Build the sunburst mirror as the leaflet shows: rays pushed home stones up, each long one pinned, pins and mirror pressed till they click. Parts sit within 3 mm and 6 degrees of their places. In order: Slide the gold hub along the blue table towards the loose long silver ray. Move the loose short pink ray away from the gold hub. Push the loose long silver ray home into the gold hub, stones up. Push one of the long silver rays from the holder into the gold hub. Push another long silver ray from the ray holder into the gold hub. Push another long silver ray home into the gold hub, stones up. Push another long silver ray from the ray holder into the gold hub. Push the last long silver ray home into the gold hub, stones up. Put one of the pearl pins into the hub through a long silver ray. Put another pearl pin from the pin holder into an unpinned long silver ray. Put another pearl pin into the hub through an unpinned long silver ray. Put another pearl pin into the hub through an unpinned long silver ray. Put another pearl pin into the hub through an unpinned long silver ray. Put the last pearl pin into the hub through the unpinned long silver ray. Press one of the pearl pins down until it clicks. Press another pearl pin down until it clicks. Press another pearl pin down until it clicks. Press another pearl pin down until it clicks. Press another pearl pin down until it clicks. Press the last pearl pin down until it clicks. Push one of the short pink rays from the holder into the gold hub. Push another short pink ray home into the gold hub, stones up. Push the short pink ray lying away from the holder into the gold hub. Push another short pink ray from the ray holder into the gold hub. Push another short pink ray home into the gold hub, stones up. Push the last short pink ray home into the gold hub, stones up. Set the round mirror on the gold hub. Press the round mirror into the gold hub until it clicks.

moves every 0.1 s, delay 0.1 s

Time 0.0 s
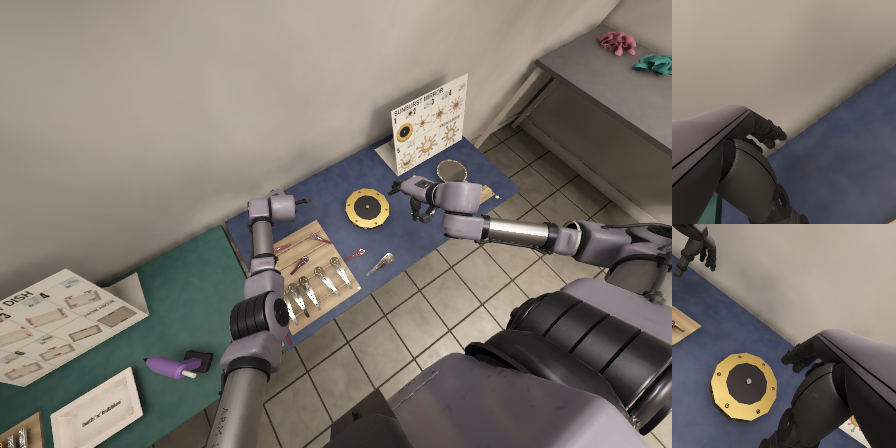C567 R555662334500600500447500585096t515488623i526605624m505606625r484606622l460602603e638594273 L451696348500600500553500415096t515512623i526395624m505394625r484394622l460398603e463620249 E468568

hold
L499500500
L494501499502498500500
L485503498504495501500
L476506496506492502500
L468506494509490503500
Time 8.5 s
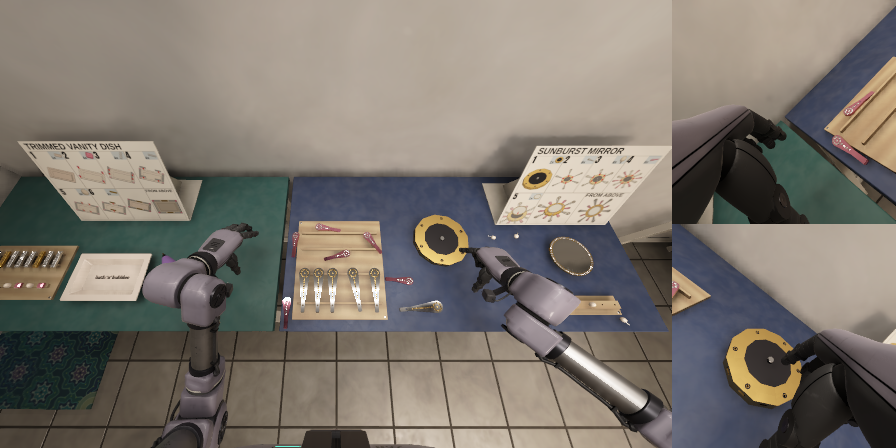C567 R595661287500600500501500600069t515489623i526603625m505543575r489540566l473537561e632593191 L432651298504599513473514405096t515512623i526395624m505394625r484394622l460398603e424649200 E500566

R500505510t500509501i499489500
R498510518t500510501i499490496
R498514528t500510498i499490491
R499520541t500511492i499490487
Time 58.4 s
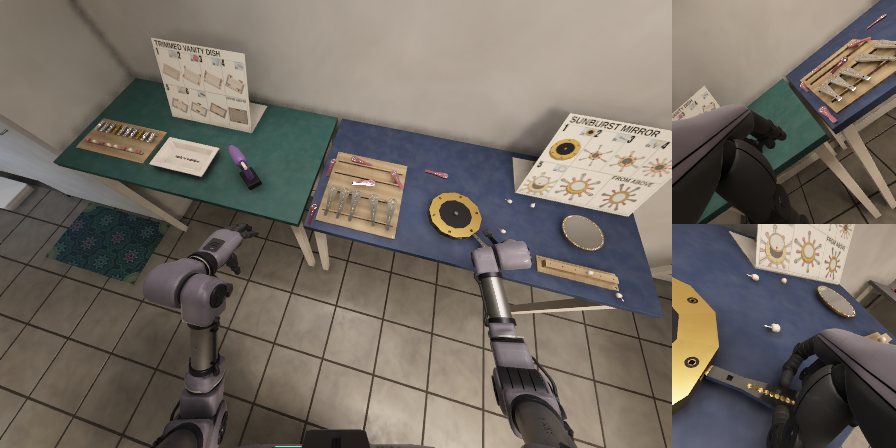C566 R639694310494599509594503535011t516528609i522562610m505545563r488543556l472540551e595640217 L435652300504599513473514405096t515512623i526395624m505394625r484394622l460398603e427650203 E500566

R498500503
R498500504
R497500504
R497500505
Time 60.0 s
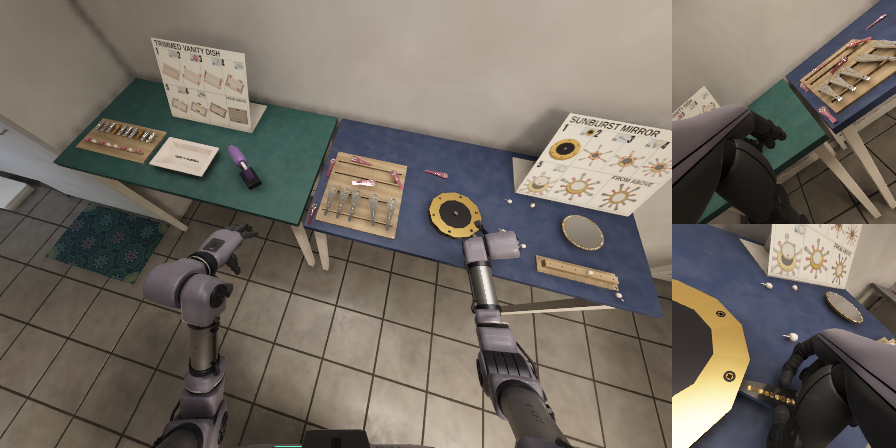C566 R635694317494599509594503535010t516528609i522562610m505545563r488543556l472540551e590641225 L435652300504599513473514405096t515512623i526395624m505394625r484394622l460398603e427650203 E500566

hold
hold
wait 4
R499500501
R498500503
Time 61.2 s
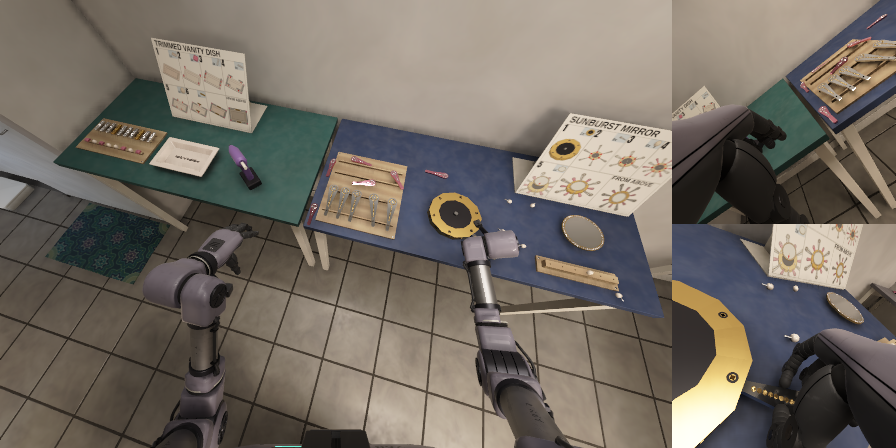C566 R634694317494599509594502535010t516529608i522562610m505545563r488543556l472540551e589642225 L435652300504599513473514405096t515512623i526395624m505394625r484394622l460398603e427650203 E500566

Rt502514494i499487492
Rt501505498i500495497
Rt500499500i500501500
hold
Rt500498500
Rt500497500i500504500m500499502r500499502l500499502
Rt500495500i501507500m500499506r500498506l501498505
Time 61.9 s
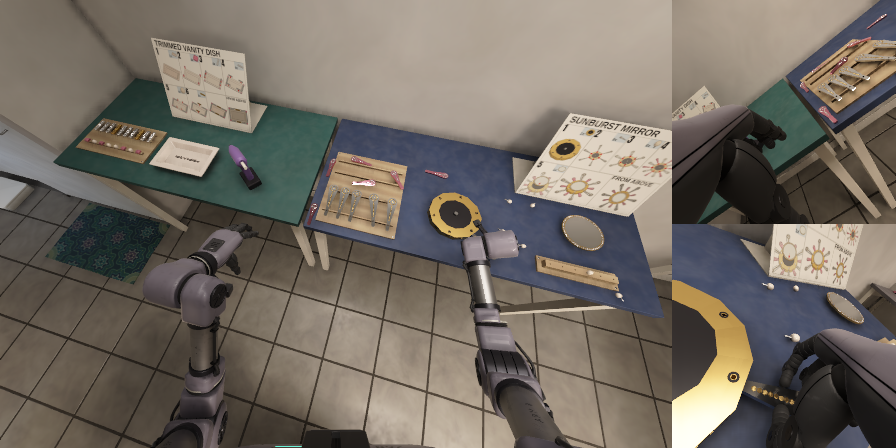C566 R634694317494599509594502535011t516528608i522563610m505545563r488543556l472540551e589642225 L435652300504599513473514405096t515512623i526395624m505394625r484394622l460398603e427650203 E500566

Rm500498507r500497507l501497506
Rm500499507r500498506l500499505
Rt499499500m500500505r500499504l500500504
Rm500501504r500500503
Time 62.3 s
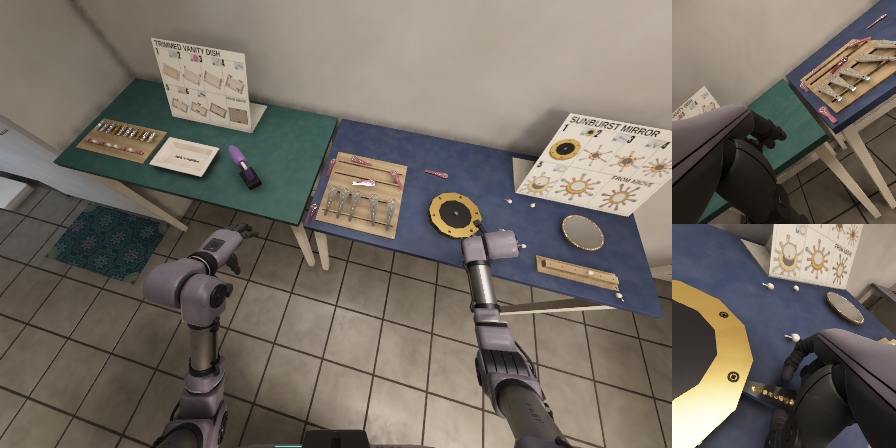C566 R634694317494599509594503535018t516523608i523569610m505542570r489540563l473538557e589642225 L435652300504599513473514405096t515512623i526395624m505394625r484394622l460398603e427650203 E500566

R500496500
R500489500
R501481500
R501475500
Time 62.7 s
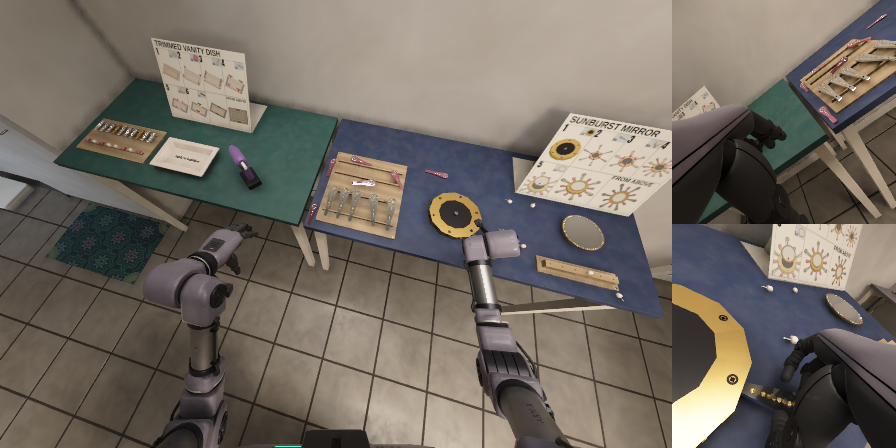C566 R634692317494599509594502535019t515523608i523570610m505543574r489540566l473538559e590641225 L435652300504599513473514405096t515512623i526395624m505394625r484394622l460398603e427650203 E500566

R500478500
R499485500
R499492500
hold
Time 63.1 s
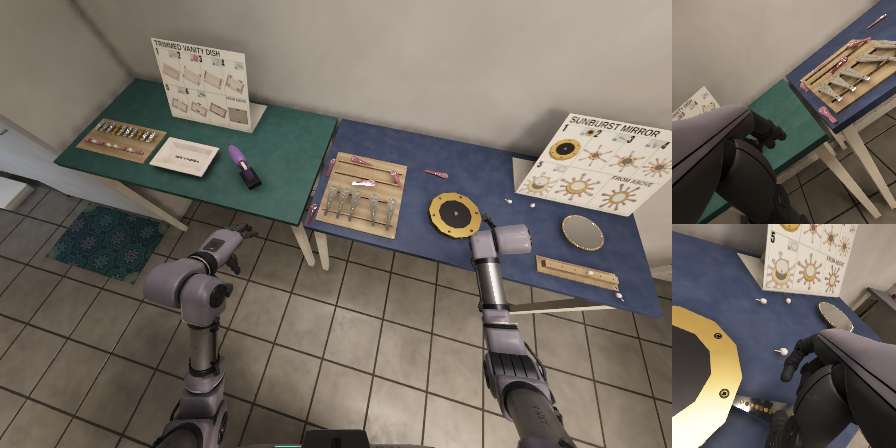C566 R634683317494599509594502535019t515523608i523570610m505543574r489540566l473538559e593640224 L435652300504599513473514405096t515512623i526395624m505394625r484394622l460398603e427650203 E500566

hold
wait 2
Lr501507501l500501500
Lr503533498l504518506
Lr505561474l510548499
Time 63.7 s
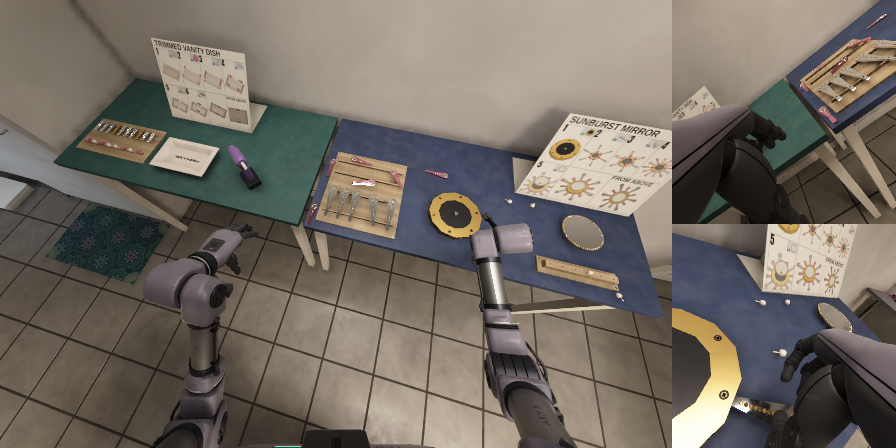C566 R634682317494599509594502535019t515523608i523570610m505543574r489540566l473538559e593640224 L435652300504599513473514405096t515512623i526395624m505394625r484399622l461400604e427650203 E500566

Lr504553453l512561473
Lr501528451l508541454
Lr500506471l502515460
hold
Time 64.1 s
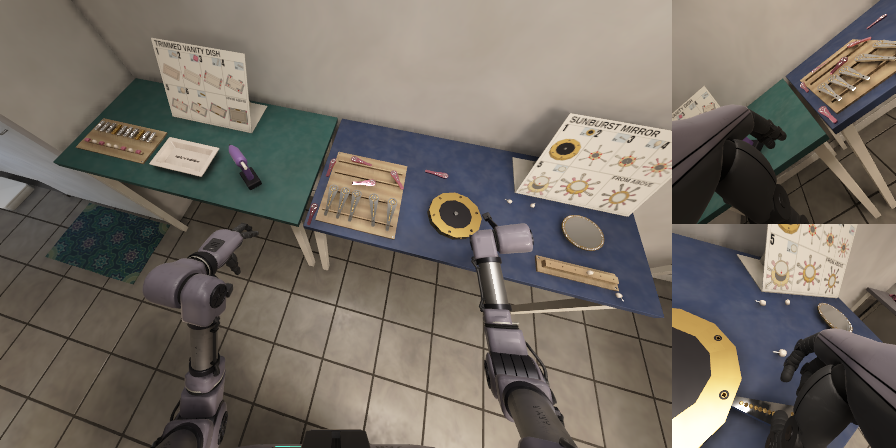C566 R634682317494599509594502535019t515523608i523570610m505543574r489540566l473538559e593640224 L435652300504599513473514405096t515512623i526395624m505394625r489459573l473463571e427650203 E500566

Lr500500496l500500494
R500498500 Lt500497501i500503501m500503500r500500498
R500494500499499500500 Lt500494501i499506501m500507500
R495491500499495500500 Lt500491501i499509501m500510500
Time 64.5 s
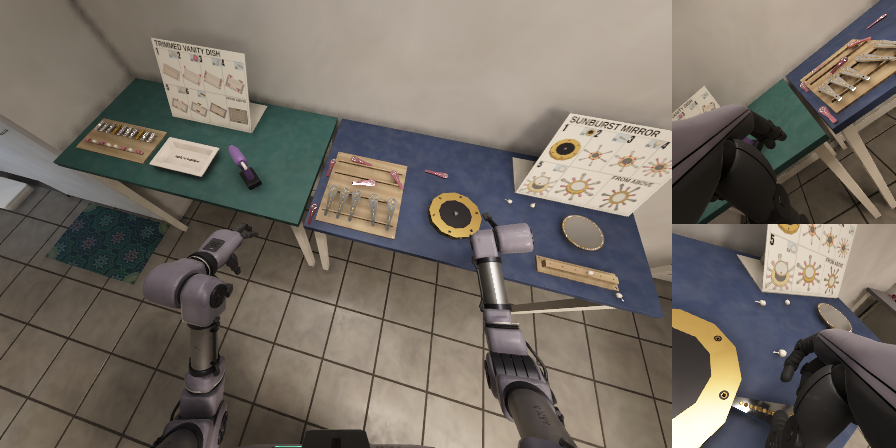C566 R634681317494599509594503535019t515523608i523570610m505543574r489540566l473538559e593640224 L435652300504599513473514405096t515511623i526396625m505396625r489460566l473463560e427650203 E500566

R486490499500487499500 Lt500490501i499510500m500510500
R474489497500477497500 Lt500490500i499510500m500510500
R464486496500468496500 Lt500489500i499510500m500510500
R458483496501463495500 Lt500489500i499510500m500511500
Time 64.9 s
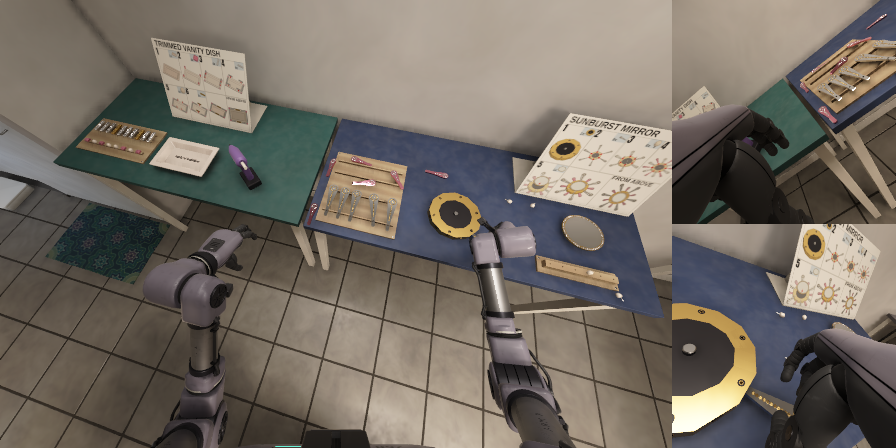C566 R626676317496600507581500558019t515523608i523570610m505543574r489540566l473538559e594640220 L435652300504599513473514405074t515498625i524410626m505409625r489460566l473463560e427650203 E500566

R457482495502461495500 Lt500489500i499510500m500511500
R456483495502460496500 Lt500489500i499510500m500511500
R456483495503460497500 Lt500490500i500504500m500505500
R456483495504461498500 Lt500498500i500505500m500505500
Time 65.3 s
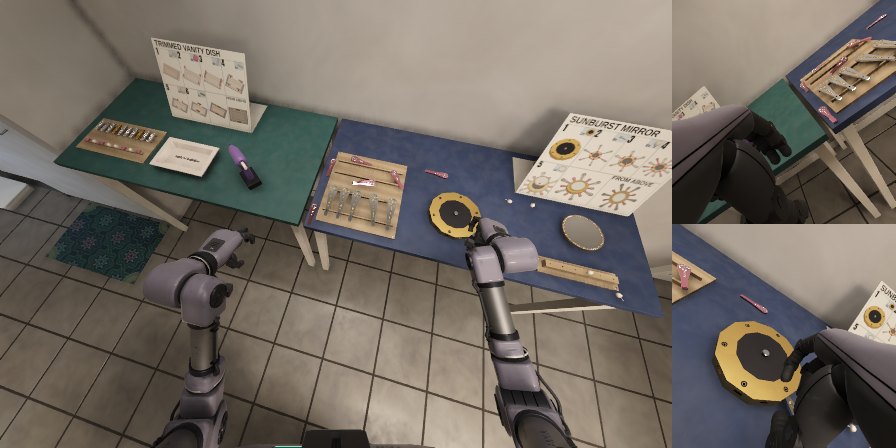C566 R607669315500600508535493593019t515523608i523570610m505543574r489540566l473538559e595641209 L435652300504599513473514405047t515484625i523422626m505422625r489460566l473463560e427650203 E500566

R457483495504461498500 Lt500498500i500504500m500504500
R463485496504466499500 Lt500497499i500504499m500502499
R475490498503477500500 Lt501483497i499509498m500507498r500500498l500499498
R486494498501486500500 Lt500499500i500501500m500501500r500501500l500499500
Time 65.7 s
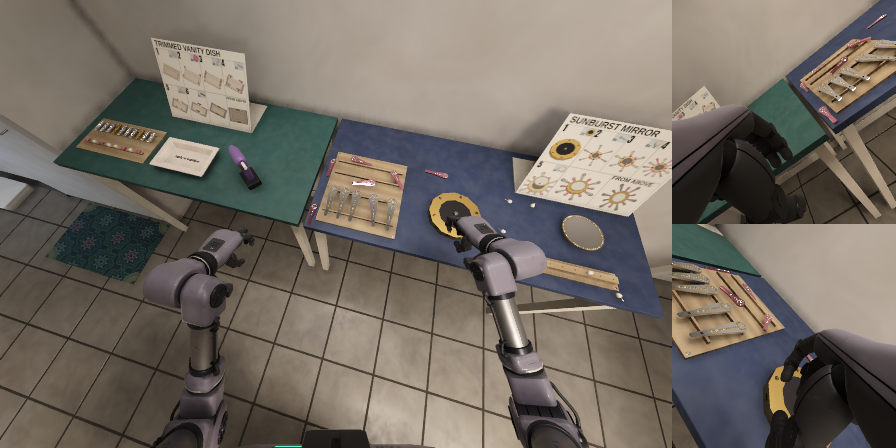C566 R590662313498599513484487598019t515523608i523570610m505543574r489540566l473538559e600638205 L435652300504599513473514405038t515480624i523427625m505426625r489460566l473463560e427650203 E500566

R494497500 Li500498501m500499501r500500501
R499499501500499501500 Lr500500501l500500501
hold
hold
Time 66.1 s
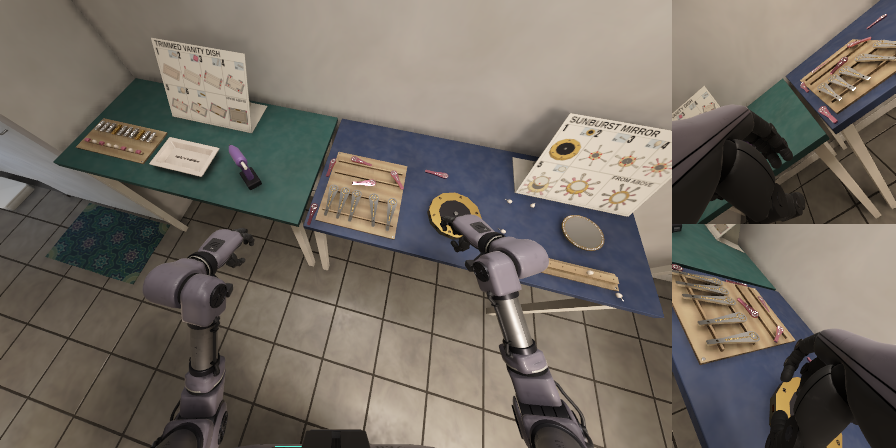C566 R588661313497599513476486596019t515523608i523570610m505543574r489540566l473538559e601638205 L435652300504599513473514405037t515479624i523427626m505427625r489460566l473462560e427650203 E500566

R500500500 B501498498
B505492491
B510483481
B515473471
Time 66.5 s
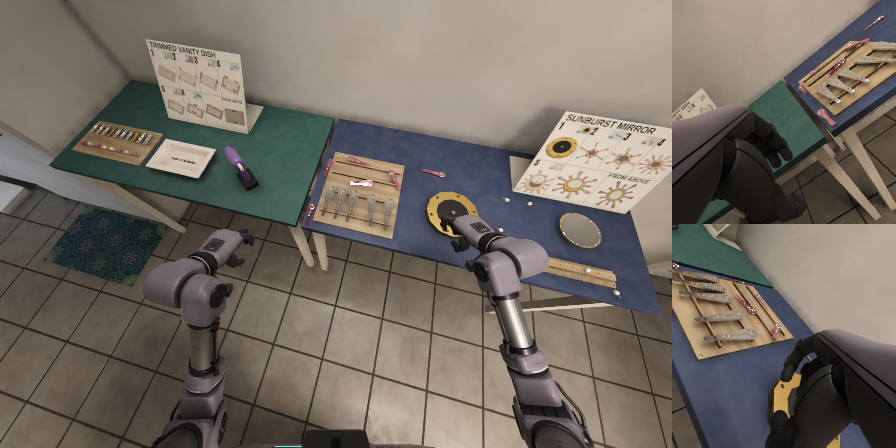C566 R590664312497599513476486596019t515523608i523570610m505543574r489540566l473538559e603640204 L437655299504599513473514405038t515480624i523427626m505427625r489460566l473462560e428653201 E500566

B519463462
B523455454
B526450448
B528446444
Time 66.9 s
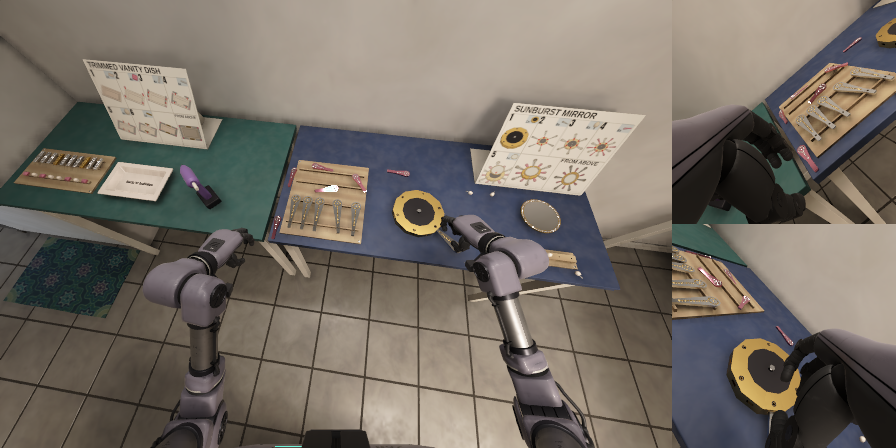C566 R596663316497599513476486596019t515523608i523570610m505543574r489540566l473538559e607639208 L444654303504599513473514405038t515480624i523427626m505427625r489460566l473462560e432652203 E500566

B529443441
B529442439
B529443440
B528445442
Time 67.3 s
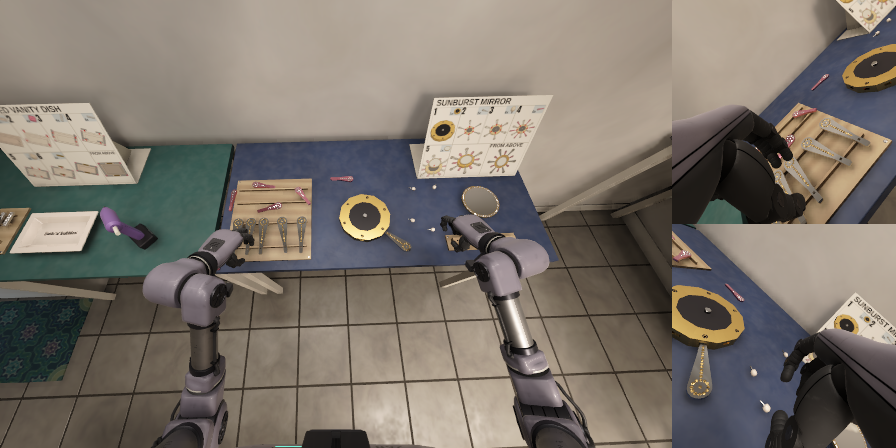C566 R593663311497599513476486596019t515523608i523570610m505543574r489540566l473538559e603639203 L440654298504599513473514405038t515480624i523427626m505427625r489460566l473462560e428652197 E500566

B526450447
B523456453
B519463461
B515472470
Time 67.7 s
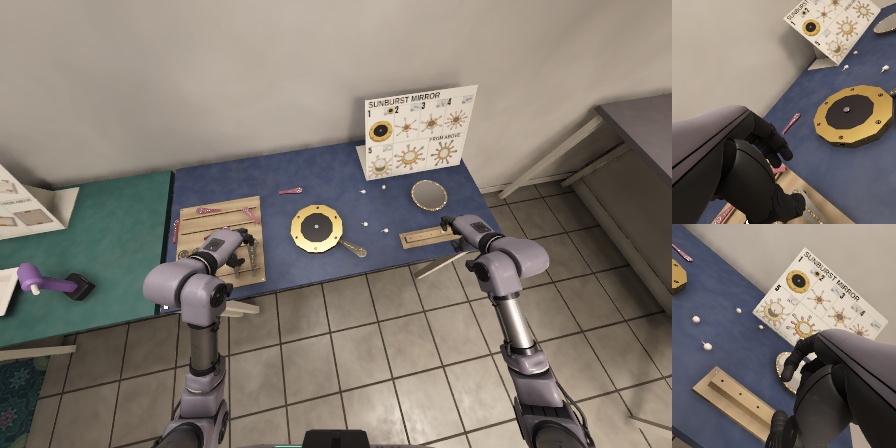C567 R591663312497599513475486596019t515523608i523570610m505543574r489540566l473538559e603640205 L438654298504599513473514405038t515480624i523427626m505427625r489460566l473462560e429652199 E500566

B510482481
B504492491
hold
hold
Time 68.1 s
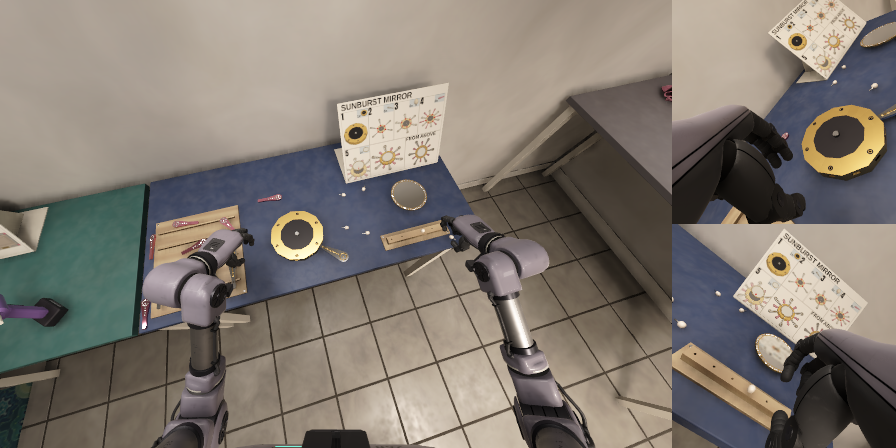C566 R592662314496599513475486596019t515523608i523570610m505543574r489540566l473538559e607638206 L439653299504599513474514404038t515480624i523427626m505427625r489460566l473462560e432651202 E500566

hold
hold
hold
hold
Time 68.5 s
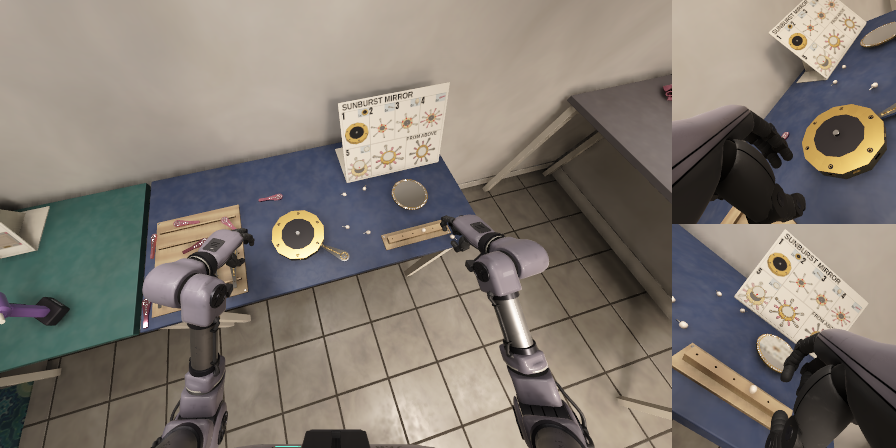C566 R586667310497599513475486596019t515523608i523570610m505543574r489540566l473538559e600644202 L433658296504599513473514405038t515480624i523427626m505427625r489460566l473462560e425656199 E500566

L494503500499504500500
L487507500499508500500
L476511501499513501500
L470515501498517501500
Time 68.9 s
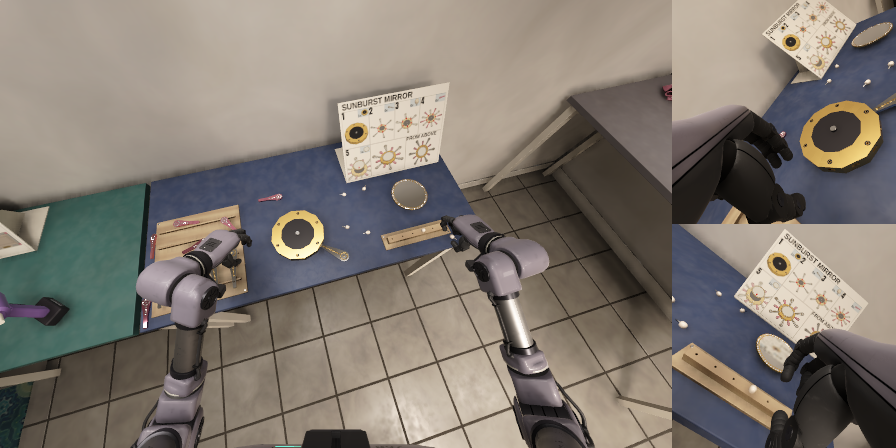C566 R586667310497599513475486596019t515523608i523570610m505543574r489540566l473538559e600644202 L429660296504599512465513407038t515480624i523427626m505427625r489460566l473462560e414653197 E500566

L464519501497521501500
L459522501496525502500
L457521502497526502500
L457520503498525502500
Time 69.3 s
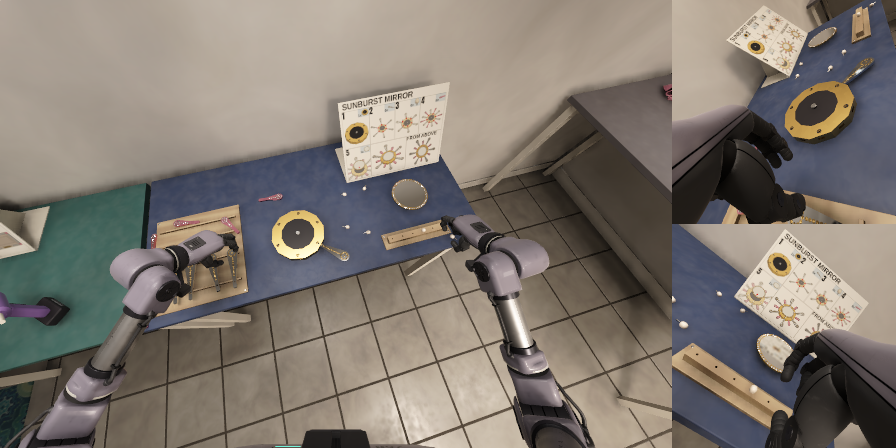C566 R586667310497599513475486596019t515523608i523570610m505543574r489540566l473538559e600643202 L413669296504600505436506424038t515480624i523427626m505427625r489460566l473462560e378629197 E500566

L459520502498523502500
L460521501498524503500
L465518501498522503500
L474513501498517502500
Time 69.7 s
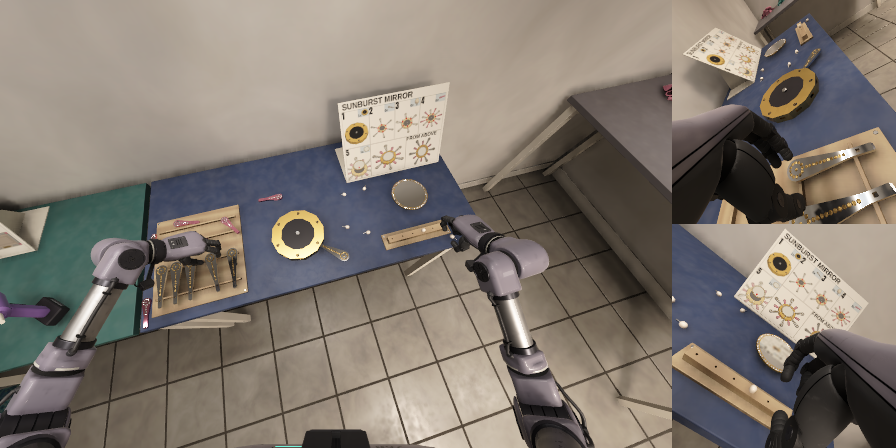C566 R586667310497599513475486596019t515523608i523570610m505543574r489540566l473538559e600644202 L395678297501600501413502451038t515480624i523427626m505427625r489460566l473462560e371621205 E500566

L486508500499509501500
hold
L499501499500501501500
hold
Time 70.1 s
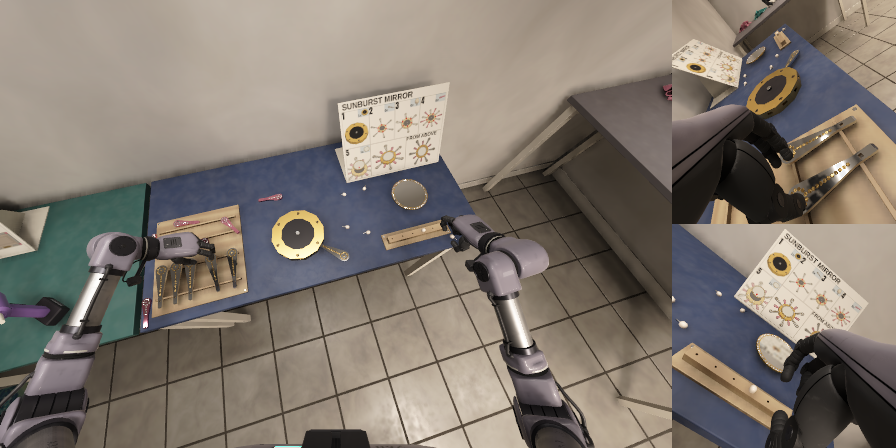C566 R586667310497599513475486596019t515523608i523570610m505543574r489540566l473538559e600644202 L390681297501600500408500462038t515480624i523427626m505427625r489460566l473462560e374624211 E500566

hold
L501504499
L502509496
L504516493500499500500
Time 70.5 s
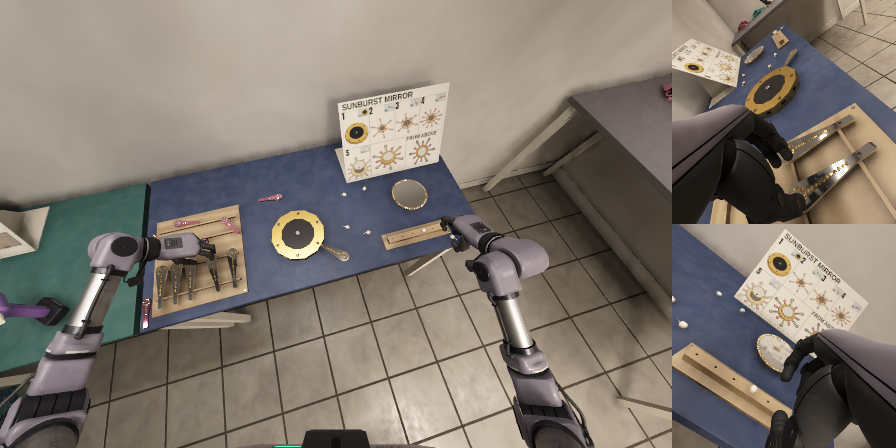C566 R592662314497599513475486596019t515523608i523570610m505543574r489540566l473538559e607638206 L396677300500600500408500462038t515480624i523427626m505427625r489460566l473462560e381619214 E500566

L504522492
L504523493
L503521495
L501518498
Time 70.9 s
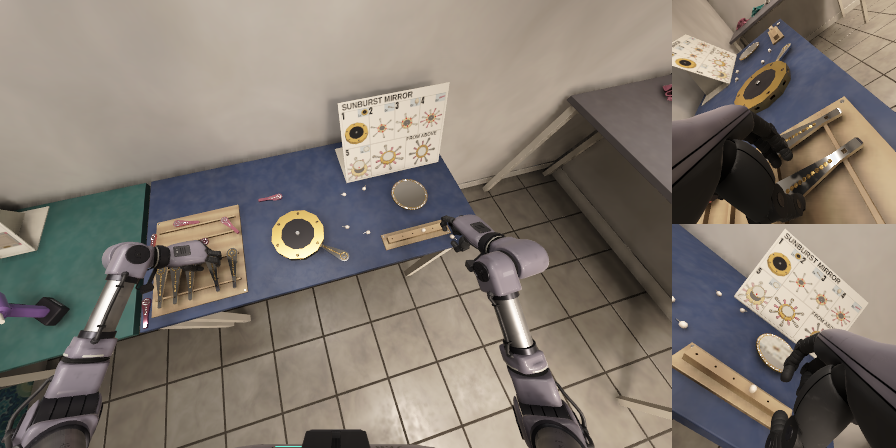C566 R586667310497599513475486596019t515523608i523570610m505543574r489540566l473538559e600644202 L392691294500600500408500461038t515480624i523427626m505427625r489460566l473462560e377628208 E500566

L501513500
L500508500
hold
hold
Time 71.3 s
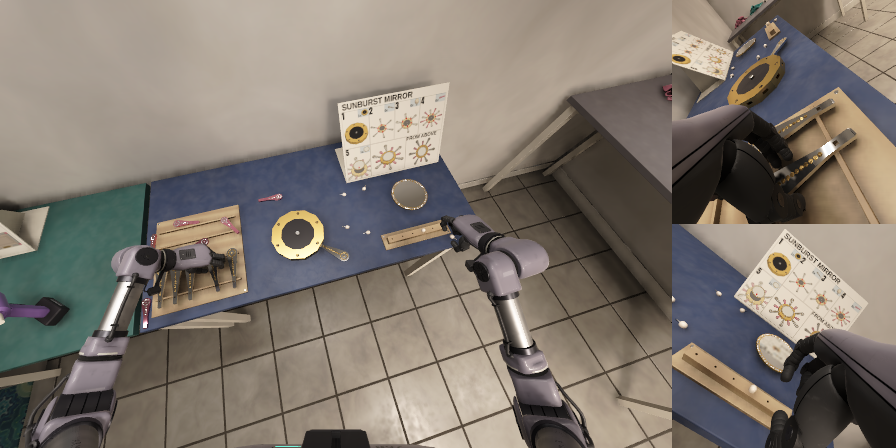C566 R586667310497599513475486596019t515523608i523570610m505543574r489540566l473538559e600644202 L392696293500600500408500461038t515480624i523427626m505427625r489460566l473462560e381632209 E500566

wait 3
L499500500
hold
hold
Lt500499500i500502500m500501500
Lt500495500i499506500m500504500
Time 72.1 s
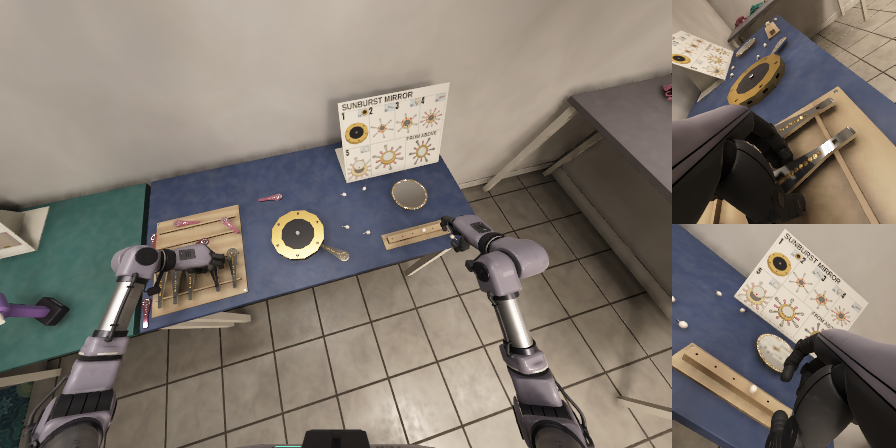C566 R586667310497599513475486596019t515523608i523570610m505543574r489540566l473538559e600644202 L391696293500600500408500461038t515480624i523427626m505427625r489460566l473462560e381632209 E500566

Lt500494500i499506500m500505500
Li499507500m500505500
Lt500496500i499507500m500505500
Lt500496500i499507500m500505500
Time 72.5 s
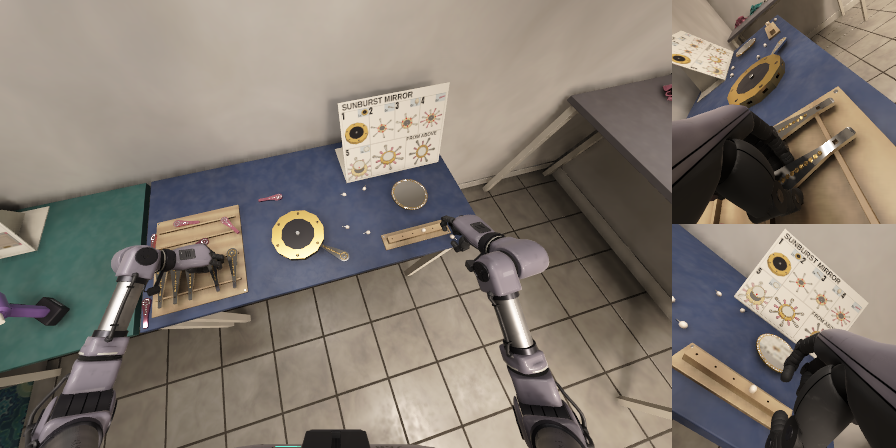C566 R586667310497599513475486596019t515523608i523570610m505543574r489540566l473538559e600644202 L391696293500600500408500461026t515474624i522434626m505432625r489460566l473462560e381632209 E500566

Lt500501500i500502499m500505500
Lt500496499i500504499m500501499
Lt501490497i500505498m500502498r500500497l500500498
Lt501488498
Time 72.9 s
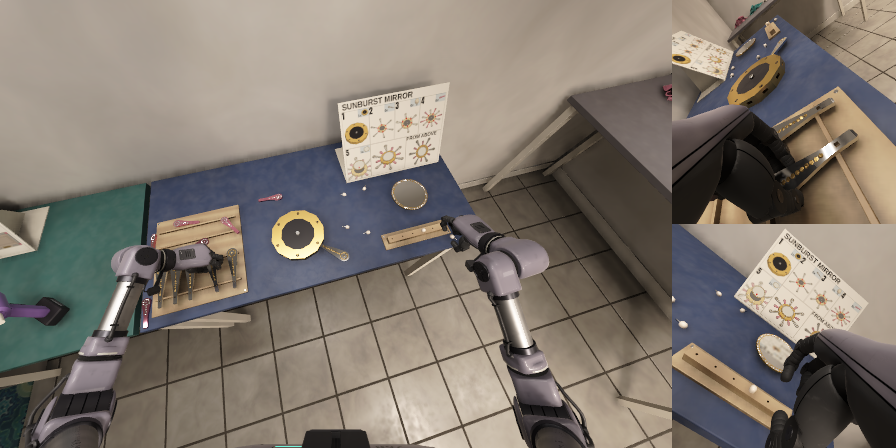C566 R586667310497599513475486596019t515523608i523570610m505543574r489540566l473538559e600644202 L391696293500600500408500461024t515475625i522437626m505435625r489460566l473462560e381632209 E500566

Lt501489498i500505499m500503499r500500497l500500497
Lt501490498i500506498m500504499r500500497
Lt501491498r500500497l500500498
Lr500500497l500500498
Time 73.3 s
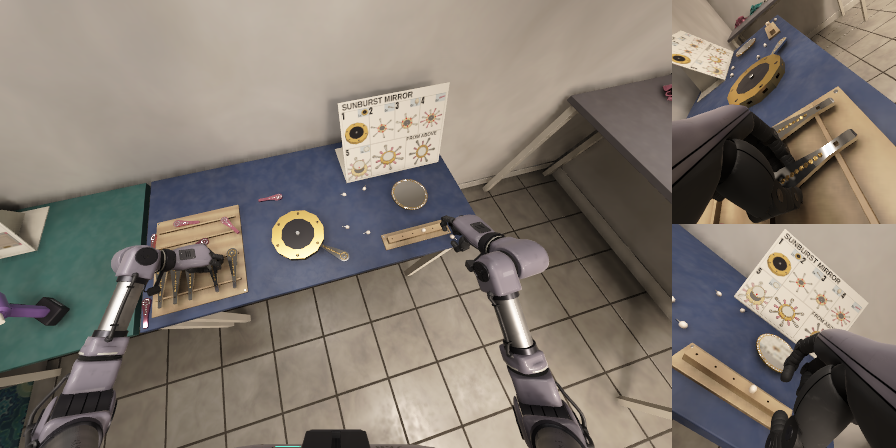C566 R586667310497599513475486596019t515523608i523570610m505543574r489540566l473538559e600644202 L391696293500600500408500461023t515473624i522437626m505434625r489460562l473462556e381632209 E500566

hold
Lr500499497l500500498
L500495500
L500488500r500499498l500499498
L500481500
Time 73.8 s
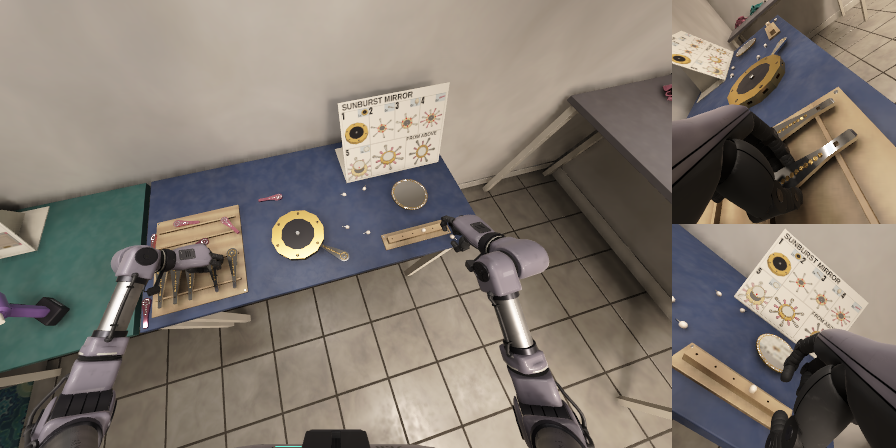C566 R586667310497599513475486596019t515523608i523570610m505543574r489540566l473538559e600644202 L392695293500600500408500461023t515474624i522437625m505434625r488459558l473462554e380632209 E500566

L500477501r500499499l500499498
L505481509500497500500
L510490519500493500500
L518498532500488500500r500499499l500499499
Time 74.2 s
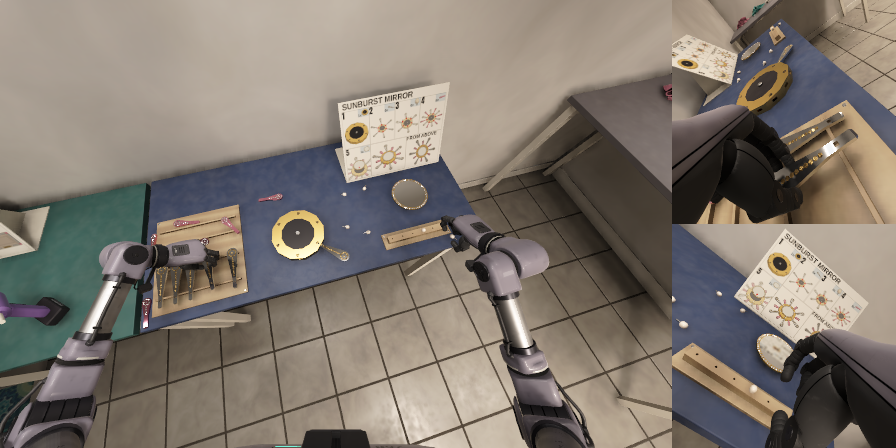C566 R586667310497599513475486596019t515523608i523570610m505543574r489540566l473538559e600644202 L392686295499600500409500460023t515474624i522437625m505434625r488458557l473461552e376627208 E500566

L524501543500484500500
L528501550500482500500
L529501553500481500500
L528501552500482500500
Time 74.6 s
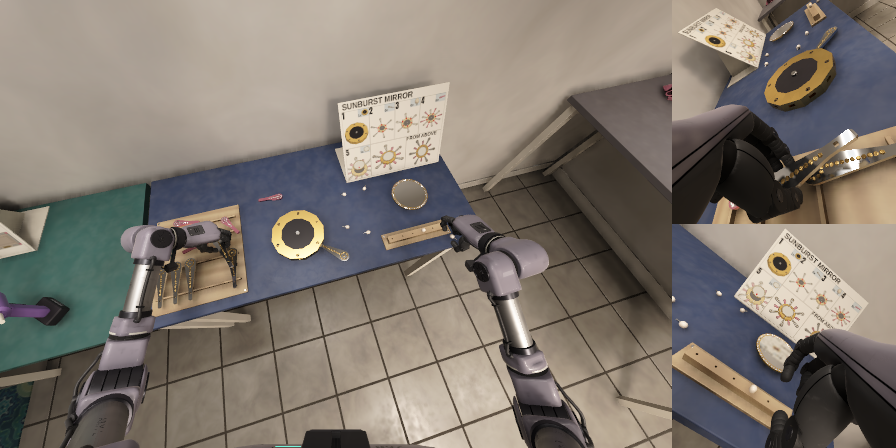C566 R586667310497599513475486596019t515523608i523570610m505543574r489540566l473538559e600644202 L402686312500600500420500440023t515474624i522437625m505434625r488457556l472460551e392640220 E500566

L529502552501481501500
L529502551501481501500
L527501548501483501500
L520501537501487501500
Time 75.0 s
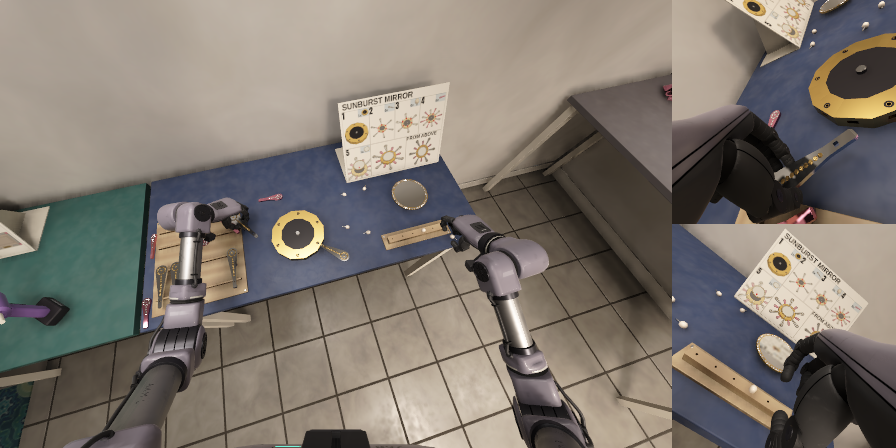C566 R586667310497599513475486596019t515523608i523570610m505543574r489540566l473538559e600644202 L415687335501600499440500420023t515474624i522437625m505434625r488457556l472460551e414645239 E500566

L514501525500491501500
L507501512500495501500
hold
hold
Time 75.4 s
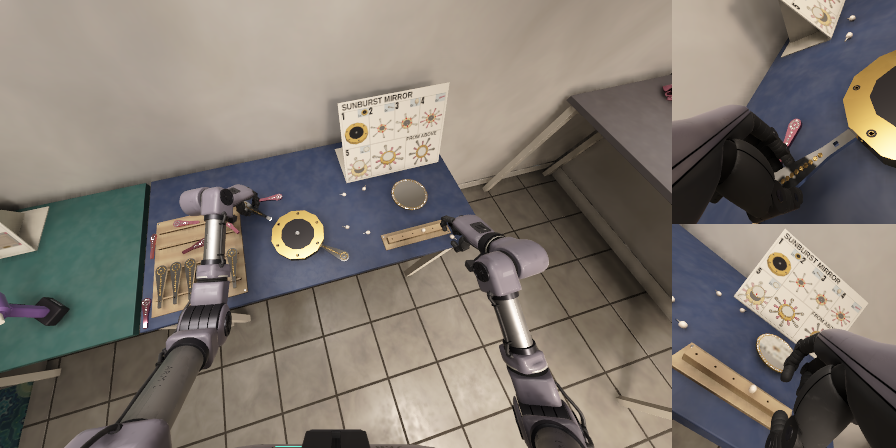C566 R586667310497599513475486596019t515523608i523570610m505543574r489540566l473538559e600644202 L421687346500600499452500412023t515474624i522437625m505434625r488457556l472460551e424643248 E500566

hold
L500506500
L500512500499499501500
L501517500
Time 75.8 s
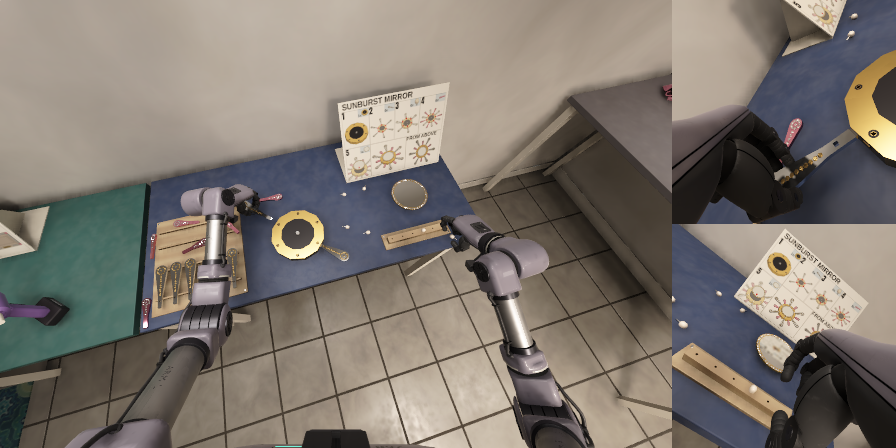C566 R586667310497599513475486596019t515523608i523570610m505543574r489540566l473538559e600644202 L421688346500600500452500412023t515474624i522437625m505434625r488457556l472460551e425643248 E500566

L502519501499499501500
L501518500499499501500
L501513500
L500507500
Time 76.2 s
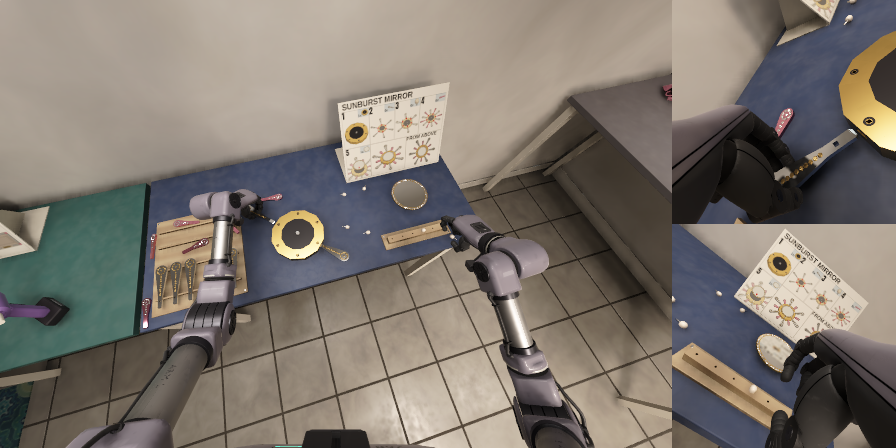C566 R586667310497599513475486596019t515523608i523570610m505543574r489540566l473538559e600644202 L422696346498600498453497412023t515474624i522437625m505434625r488457556l472460551e427643249 E500566

hold
hold
L502500500
L503501499
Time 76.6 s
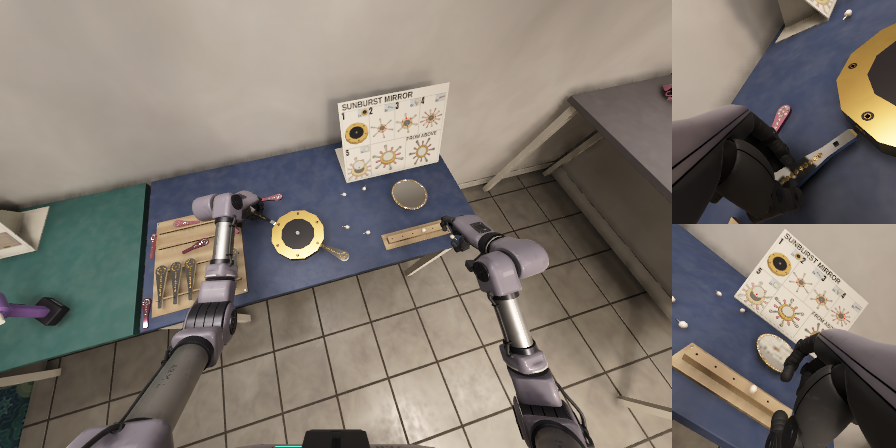C566 R586667310497599513475486596019t515523608i523570610m505543574r489540566l473538559e600644202 L422698346498600498453497412023t515474624i522437625m505434625r488457556l472460551e427643249 E500566

hold
hold
L500499501
hold
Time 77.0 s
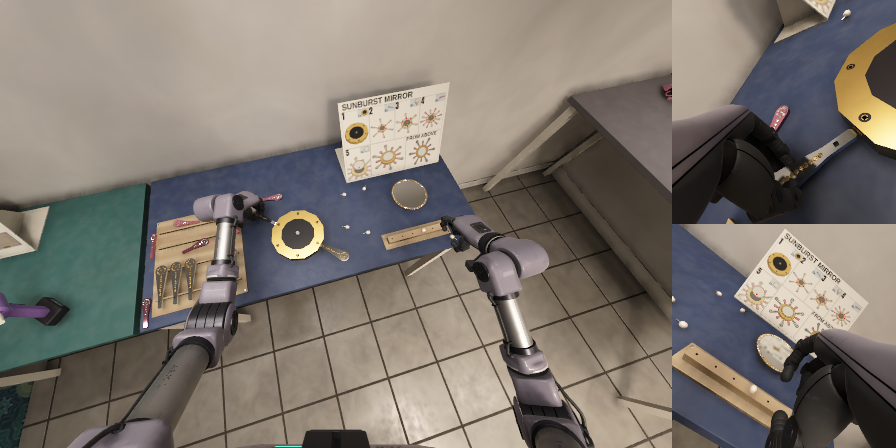C566 R586667310497599513475486596019t515523608i523570610m505543574r489540566l473538559e600644202 L422698346498600498453497412023t515474624i522437625m505434625r488457556l472460551e428644249 E500566

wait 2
L501500499
hold
L502500499
L503500499499500500500
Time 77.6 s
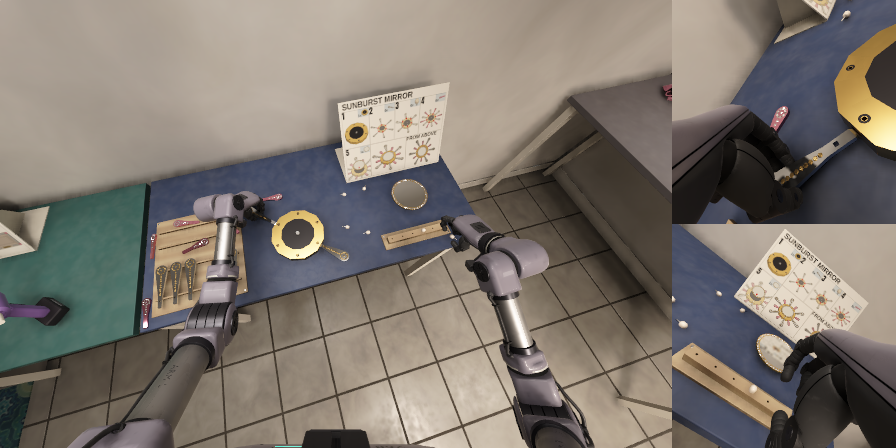C566 R586667310497599513475486596019t515523608i523570610m505543574r489540566l473538559e600644202 L423698346498600498453497412023t515474624i522437625m505434625r488457556l472460551e428644248 E500566

L503500499
L503500499
L503500498500500499500
L504500497
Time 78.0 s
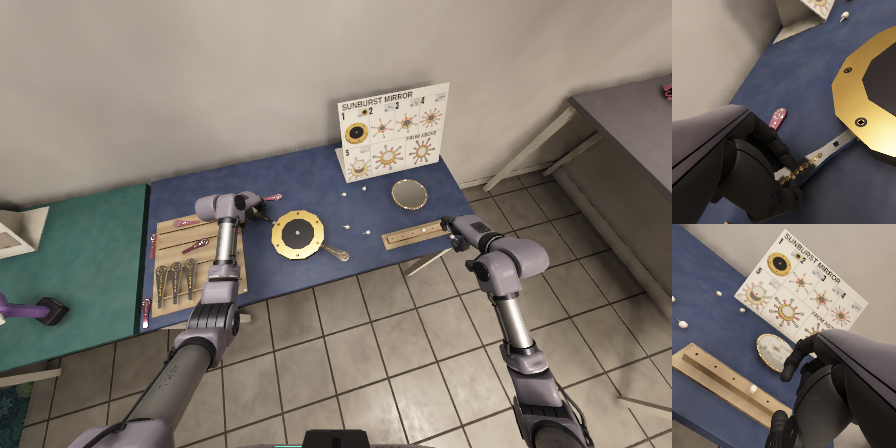C566 R586667310497599513475486596019t515523608i523570610m505543574r489540566l473538559e600644202 L424698345498600497453497412023t515474624i522437625m505434625r488457556l472460551e429644248 E500566

L504500497
L505500497
L505500498
L505500498
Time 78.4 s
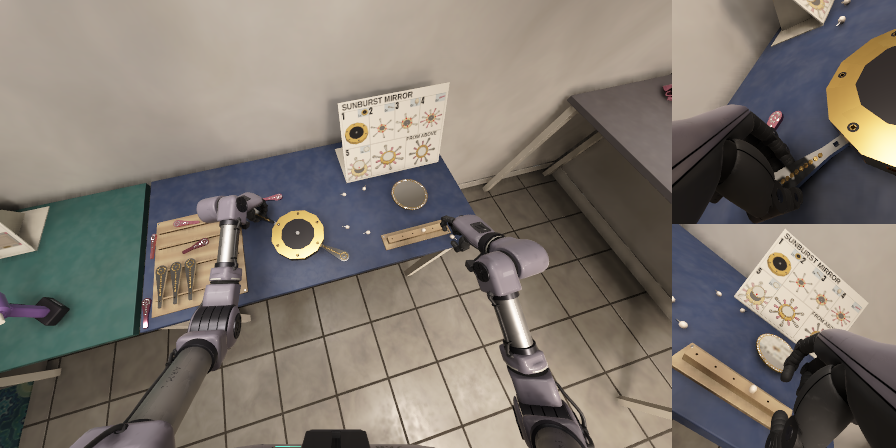C566 R586667310497599513475486596019t515523608i523570610m505543574r489540566l473538559e600644202 L426698344499600497453497412023t515474624i522437625m505434625r488457556l472460551e430645247 E500566

L505500498
L505500497
L505500498t502490498i500505499
L505500498
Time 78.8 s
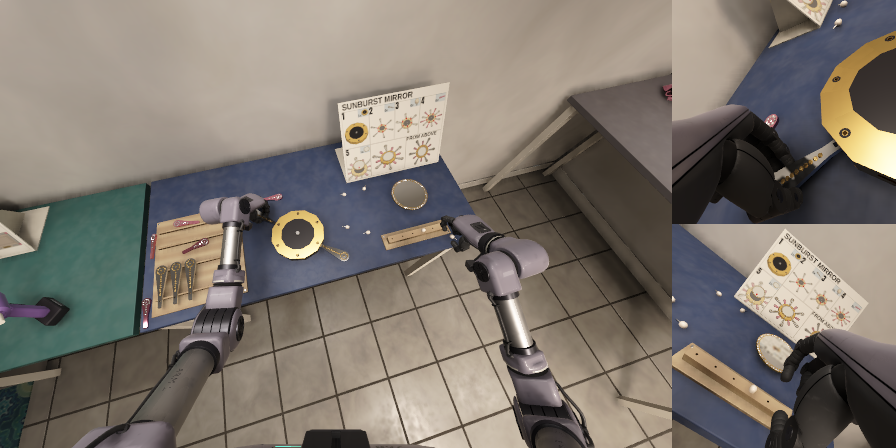C566 R586667310497599513475486596019t515523608i523570610m505543574r489540566l473538559e600644202 L428698343499600497454497412023t515474624i522437625m505434625r488457556l472460551e431646245 E500566

L505500497
L504500497
L504500498
L504500498
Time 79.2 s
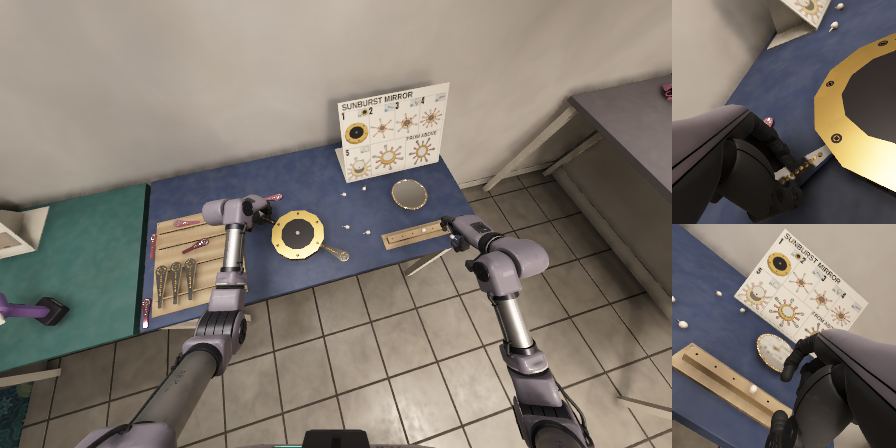C566 R586667310497599513475486596019t515523608i523570610m505543574r489540566l473538559e600644202 L430698342499600497453497412023t516473625i522437626m505434625r488457556l472460551e432647244 E500566

L504500499
L500500500
hold
hold
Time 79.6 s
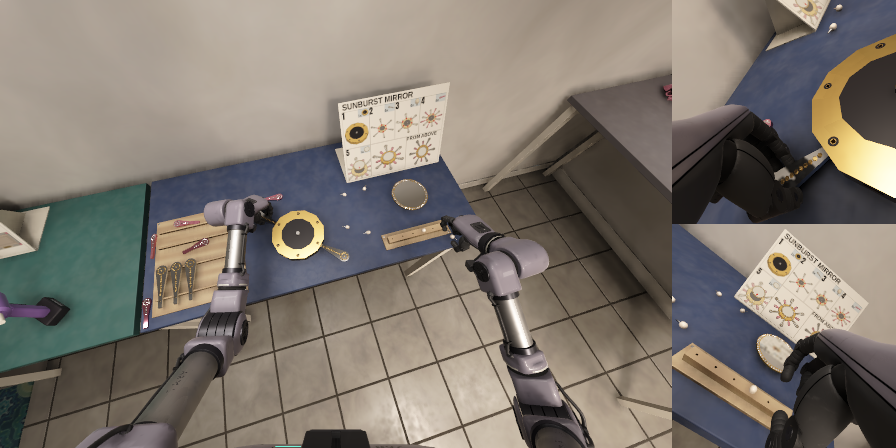C566 R592662314497599513475486596019t515523608i523570610m505543574r489540566l473538559e607638206 L437692345499600497454497411023t515473625i522437626m505434625r488457556l472460551e439642247 E500566

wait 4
Lt501495499i500503499m500502499
Lt500501500i500499500m500499500
hold
Li500499500m500499500
